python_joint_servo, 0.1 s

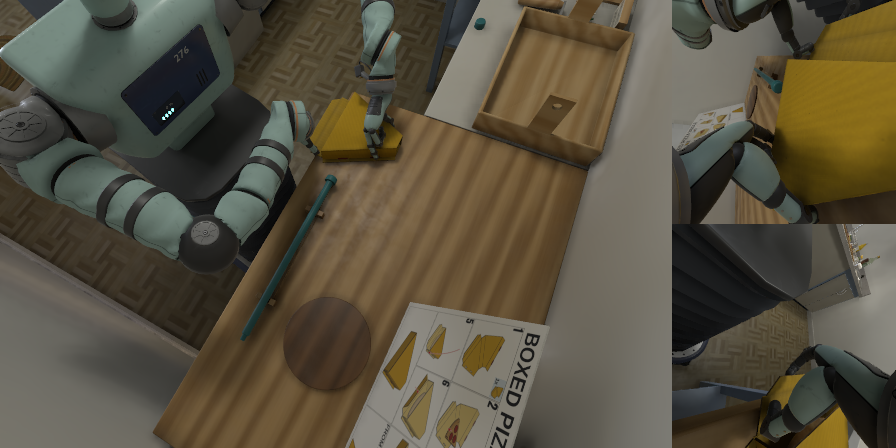R joints 89 14 -87 106 90 -57 -22, 275 157 825, 32 15 -94, -76 63 -17, 69, tips 14 15 91, 13 65 91, 4 129 85. L joints 28 84 -37 129 85 -40 -27, 420 244 846, 40 6 -92, -17 99 -1, 57, tips 12 9 101, 13 -85 105, 6 -36 62. Torso joints 207. Base. Camera 661 -183 1548, -27 25 -93, 80 59 -8
right.servo_j([1.549, 0.238, -1.514, 1.848, 1.574, -0.992, -0.378])
right.gripper.move(0.069)
right.move_thumb(0.014, 0.015, 0.091)
right.move_index(0.013, 0.065, 0.091)
right.move_middle(0.004, 0.129, 0.085)
left.servo_j([0.481, 1.466, -0.643, 2.246, 1.477, -0.697, -0.475])
left.gripper.move(0.057)
left.move_thumb(0.012, 0.009, 0.101)
left.move_index(0.013, -0.085, 0.105)
left.move_middle(0.006, -0.036, 0.062)
torso.move(0.207)
base.move(0.000, 0.000, 0.000)

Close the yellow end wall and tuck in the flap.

right.servo_j([1.488, 0.279, -1.457, 1.802, 1.732, -0.937, -0.541])
right.gripper.move(0.068)
right.move_index(0.013, 0.064, 0.091)
left.servo_j([0.466, 1.457, -0.650, 2.241, 1.453, -0.689, -0.485])
left.gripper.move(0.042)
left.move_thumb(0.017, 0.006, 0.103)
left.move_index(0.017, -0.074, 0.108)
left.move_middle(0.006, -0.037, 0.061)
